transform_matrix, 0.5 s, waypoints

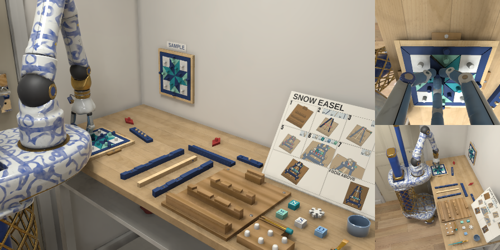R 315 163 42, 0 1 -100, 87 -50 -1, 8, tips 0 -12 146, 11 6 146, -10 6 146. Base. Camera -521 -1190 696, 67 64 -37, 69 -72 0
matrix: 0.495 0.869 -0.005 0.315 0.869 -0.495 0.008 0.163 0.004 -0.008 -1.000 0.042; gripper: 0.008; thumb: 0.000 -0.012 0.146; index: 0.011 0.006 0.146; middle: -0.010 0.006 0.146
base: 0.000 0.000 0.000

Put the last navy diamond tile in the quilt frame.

matrix: 0.496 0.868 -0.005 0.316 0.868 -0.496 0.008 0.164 0.004 -0.008 -1.000 0.035; gripper: 0.000; thumb: 0.000 -0.006 0.144; index: 0.003 0.002 0.142; middle: -0.003 0.002 0.142
